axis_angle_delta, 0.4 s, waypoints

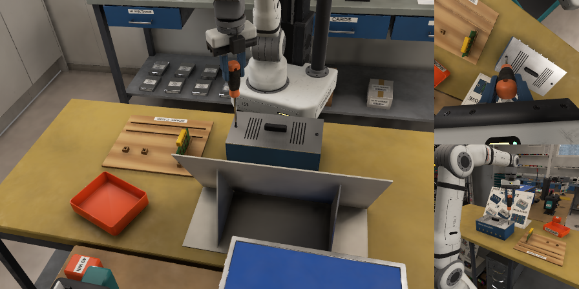R 522 110 1147, 1 1 -100, -78 62 0, 31. Camera 1295 542 1712, -62 -40 -67, -49 87 -7

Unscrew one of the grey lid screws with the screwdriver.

position: -0.2 0.0 -0.6; rotation: -0.02 -0.01 1.00 24.6; gripper: 0.0
